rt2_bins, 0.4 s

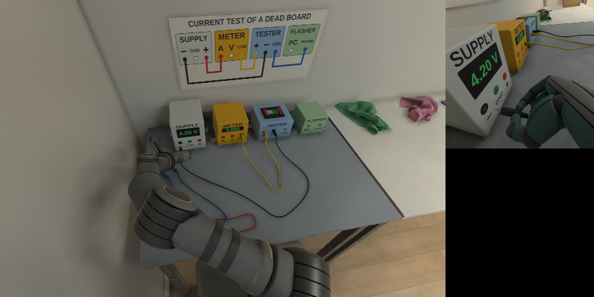R 588 205 48, 76 7 -64, -5 -98 -17, 2, tips 14 28 91, 15 47 93, 5 38 52. Base. Camera 17 146 706, 64 -12 -75, -18 -98 0

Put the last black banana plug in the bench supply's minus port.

0 132 128 127 127 128 128 255 128 128 128 128 128 128 128 128 128 128 128 128
